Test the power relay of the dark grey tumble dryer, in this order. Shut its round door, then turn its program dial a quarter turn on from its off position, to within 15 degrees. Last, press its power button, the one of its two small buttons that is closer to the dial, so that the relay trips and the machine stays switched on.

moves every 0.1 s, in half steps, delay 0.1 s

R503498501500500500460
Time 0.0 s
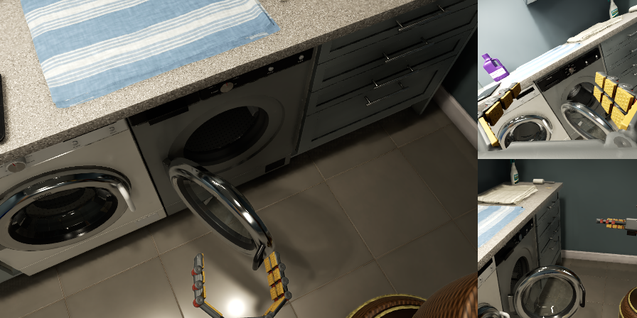C561 R498692305486507599592538510132e562596248

R505512504496498498460
R508536509492494491460
R511566514486490485500
R515592517481486481460
R517608520478484479460
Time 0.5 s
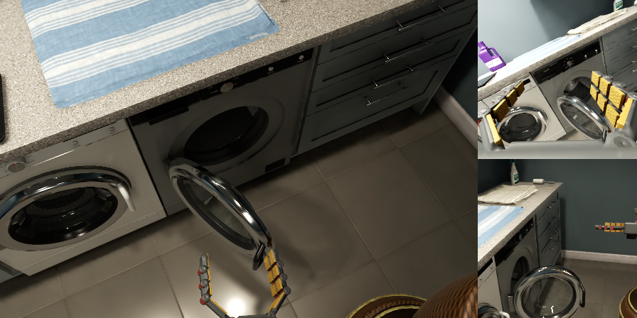C561 R499704307482517597594531513114e560599249

R515614521476484477460
R512614523479486478460
R510614524480486479460
R508616525479486480460
R507614526480486482460
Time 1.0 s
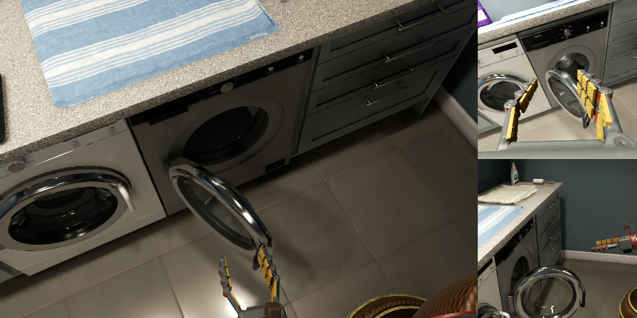C561 R502734313475537589597515521068e554609255

R503612531482486483460
R501612532482488483460
R497610537483488484460
R492608540484490486460
R490606546485490488500
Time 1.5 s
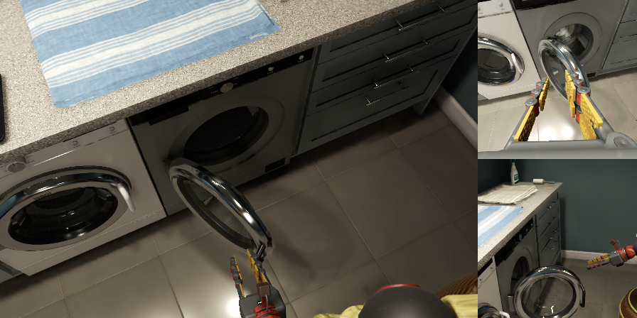C561 R502761320473551581596505528028e548621263

R486602551487492489500
R488596557489492490500
R490590565491494494500
R501576570495494496500
R512558573496496498500
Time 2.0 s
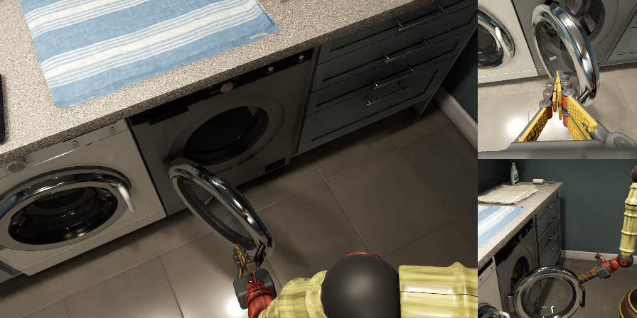C561 R499789337474561575594499533000e543644280

R526534566
R537512557
R546500549500498500500
R546494549
R552496558502498499500
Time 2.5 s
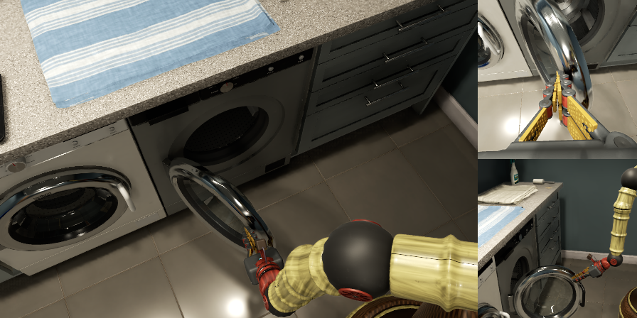C561 R508794351473562574594499535000e547647293

R556496569503498498500
R562498582503498498500
R564498592503498498500
R562498601503498498500
R556498604505498497500
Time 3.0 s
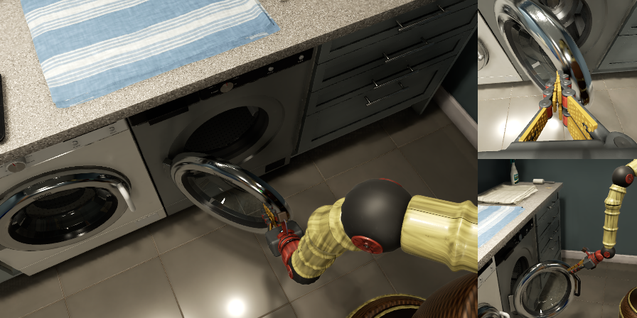C561 R523794372472561574593496538000e557648312

R548496609505498497500
R540496611504498495500
R532494614504498495500
R527496613
R520496612503498498500
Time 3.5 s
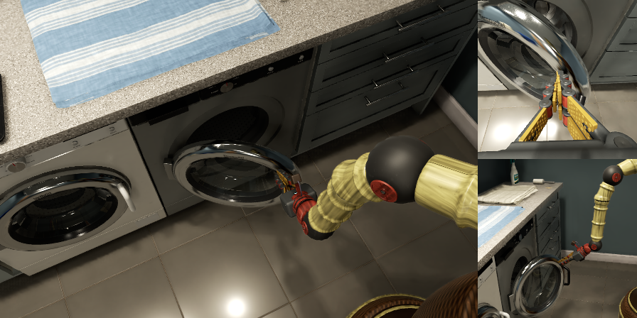C561 R533794401473559576592492539000e570651331

R510494616503496498500
R503496613503496498500
R497496610503498498500
R491496600503498498500
R486494588
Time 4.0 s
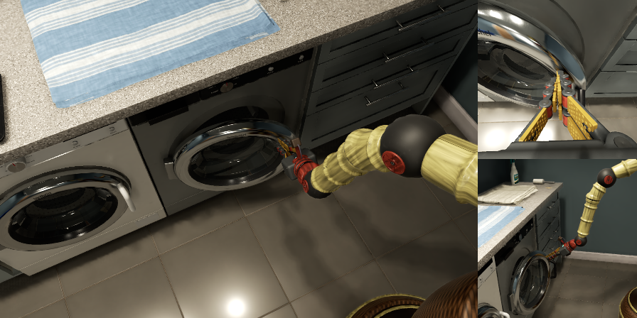C561 R533795430472558577590489541000e578657343

R485494575
R485494563502500499500
R485494549
R486494539
R487492532
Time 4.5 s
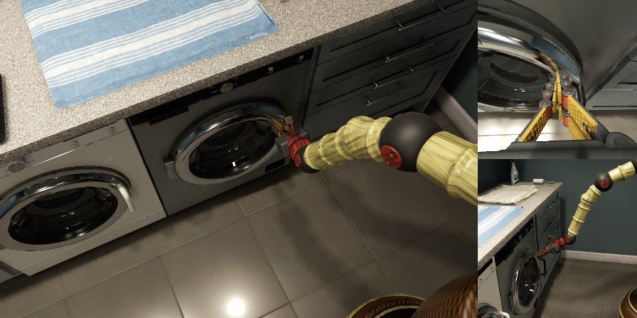C561 R530794445473558577590488542000e580663348

R488490533
R485490540
R481490545
R480488548
R479488546
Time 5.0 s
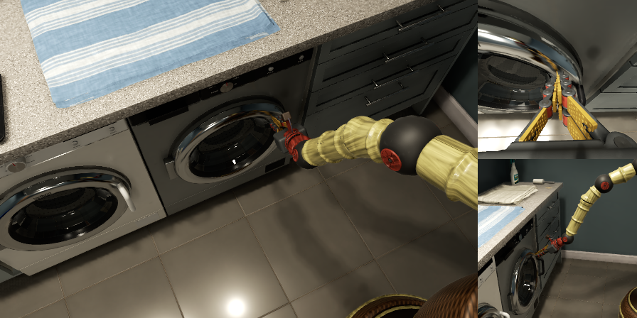C561 R529794448473558577590487541000e580666349

R480488540
R482488539
hold
hold
R488482512503498501540
R494472483506496499540
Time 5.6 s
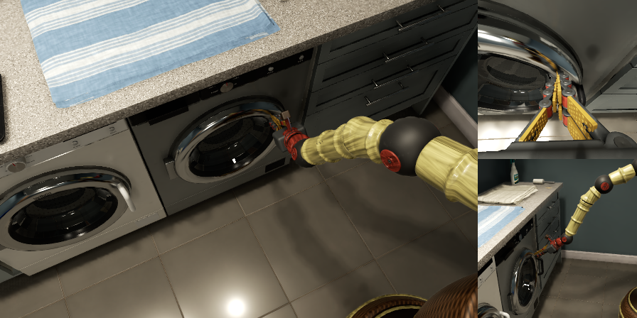C561 R529794448473557577590487541000e580666349

R489452455517492494540
R484436432526488489540
R474428427533488485540
R460422442536488485540
R451424455536488485540
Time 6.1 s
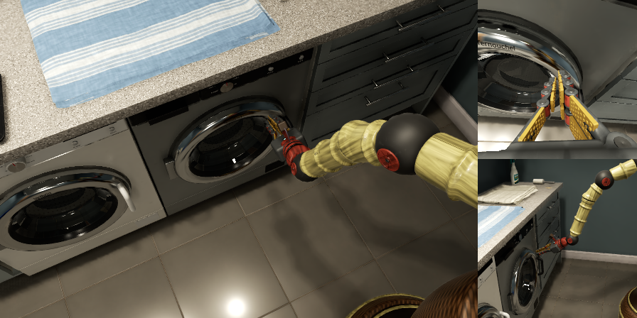C561 R524782437471544585585472544012e574656341

R449422466536488485540
R445418475536488485540
R442418482536488485536
R441418487536488485500
R440418494534488486500
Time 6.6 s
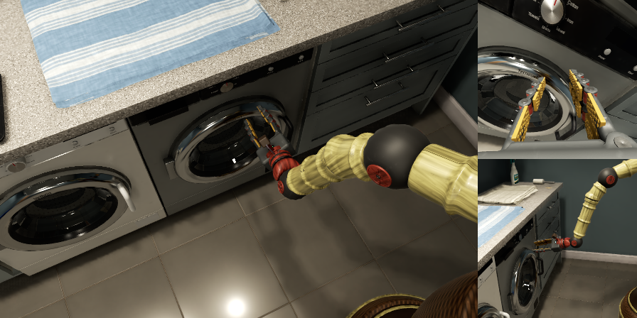C561 R510763431466522591575448541056e567653334

R442420505534488486500
R447428513532488487500
R460444520526492489500
R475460520519494493500
R487476513
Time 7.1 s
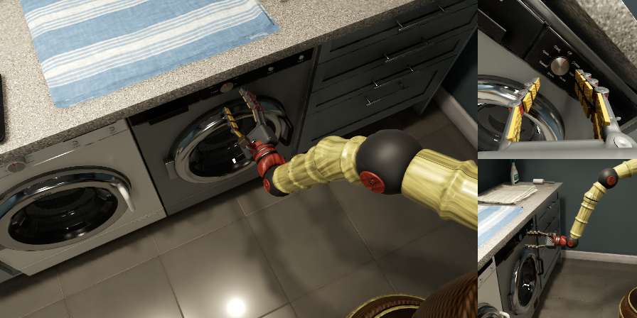C561 R497747434459502591565431531070e565655334

hold
hold
hold
hold
R503494498
R503492498
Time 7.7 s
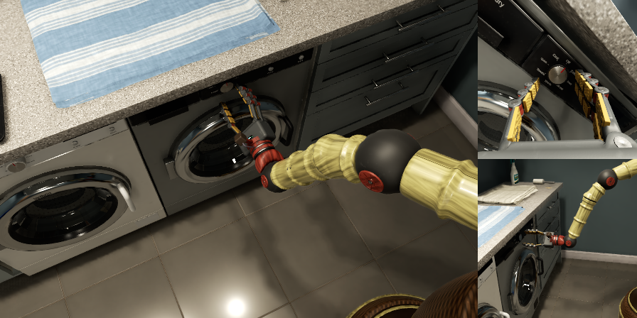C561 R496745435458500591564430530070e565655334

hold
R502494496
hold
hold
hold
R495494510
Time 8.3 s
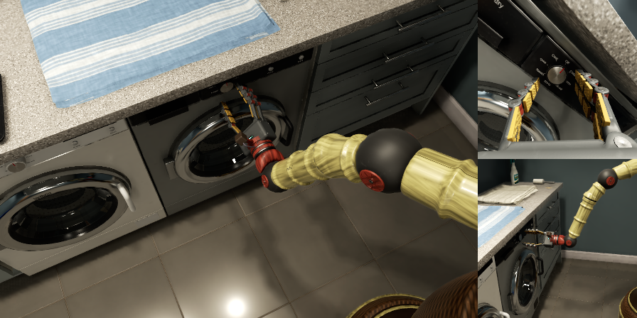C561 R496745435458500591565430530070e566654334

R490494522
R485494533
R485496533500500500465
R489494528
R494494520
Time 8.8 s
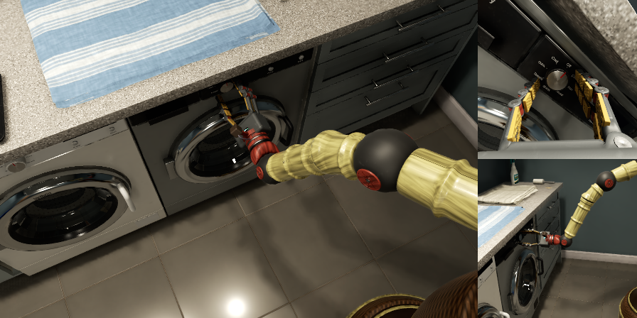C561 R493745442458500591565430530070e566658336

hold
hold
hold
hold
R502496499495500510500
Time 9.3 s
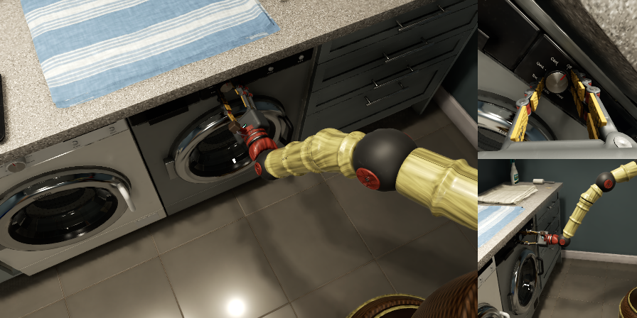C561 R492745444458500591564430530050e566659337

R502494499490500525500
R500494500478500549500
R499494498468500571500
R499494498460500588500
R499494498456500597500
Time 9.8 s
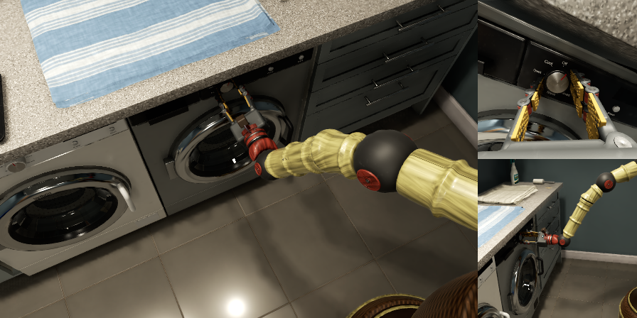C561 R492745444458500591587474541050e566660336

R499492498454500601500
R496492498456500600500
R496492498460500588500
R496492498466500575500
R497490499476500552500
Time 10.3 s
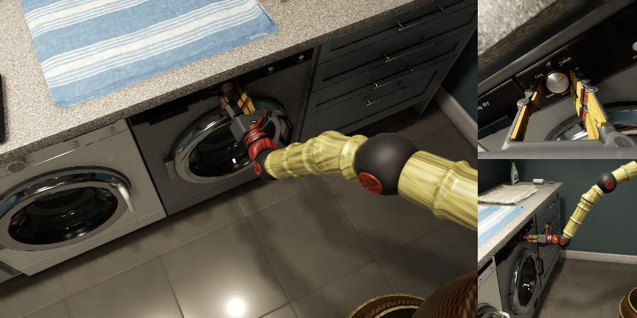C561 R492745443458500591574558534050e567661335

R499492498486500534516
R499492498493500516500
R499492498497500507500
hold
hold
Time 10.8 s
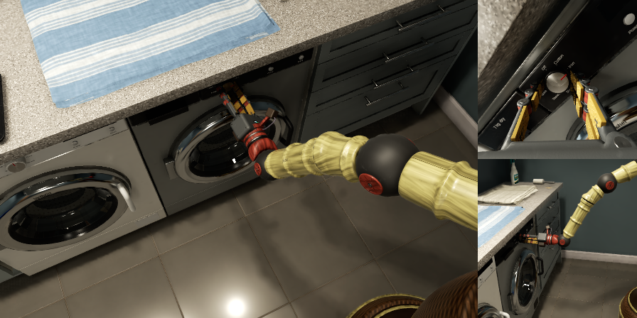C561 R491745443458500591563571529053e567661335

R499494498
hold
hold
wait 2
R512494478500500496500
R524496462499500491460
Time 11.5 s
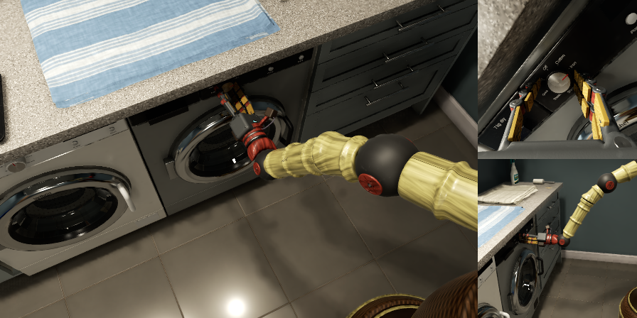C561 R491744443458500591564571530066e567659335

R538498463497498480460
R549502480495496473460
R558504499494496466500
R562506509491496463500
R559508516491496463460
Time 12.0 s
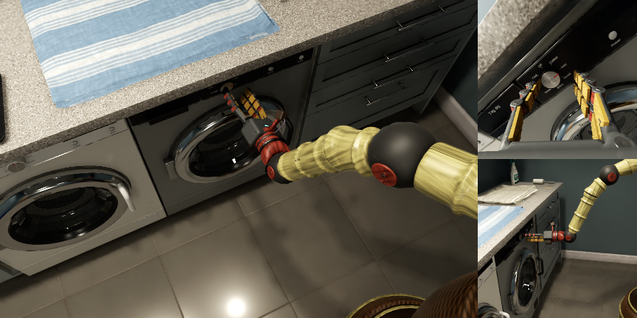C561 R502746438457513589577557529059e572646336

R556506519491496463460
R556508522494498464460
R554504528494498464462
R553506529492496465500
R550502532492496465500
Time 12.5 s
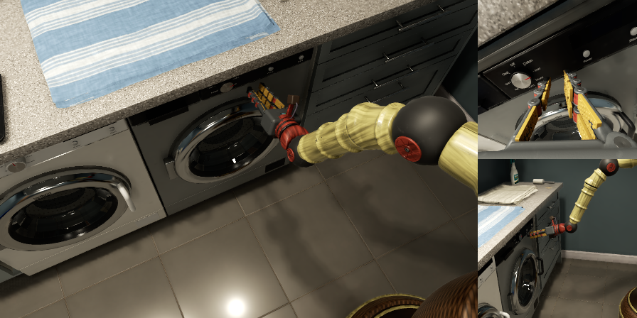C561 R516749444462532587590531529018e579636340

R546504533494498466500
R539504533493498469500
R529504529493498474500
R522500529495498477500
R511498526496498482500
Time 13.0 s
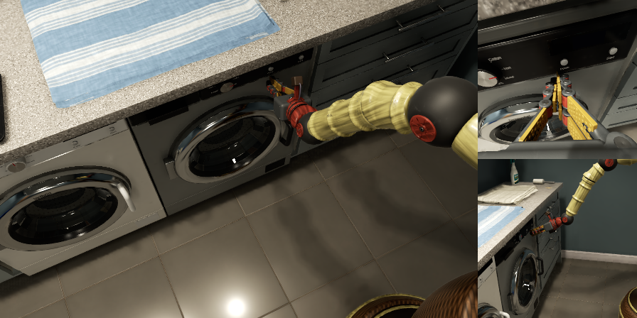C561 R526751453469546583595508530000e583633344

R504498526498500485500
R496494524499500491500
R493496519
R491490520
R493492516
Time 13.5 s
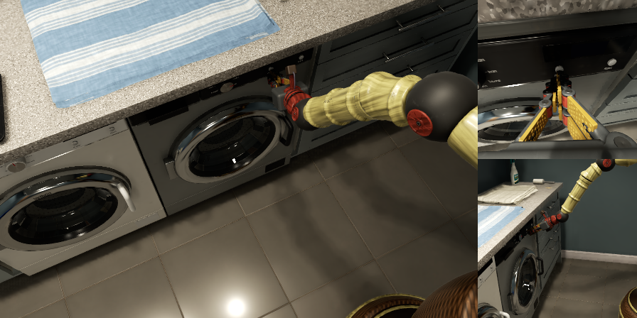C561 R525751459473550582595500531000e582634347

R493492516
hold
hold
R499490498500500500540
R505486481500500500540
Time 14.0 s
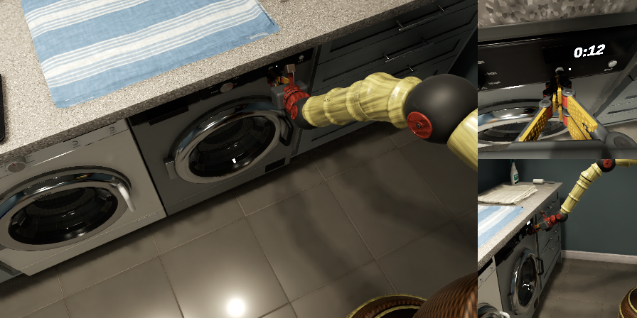C561 R525751459474550582595500530000e582635347

R513482457500498500540
R523480434501498502540
R527478425501500502540
R526482423500500500540
R523486427500500500540
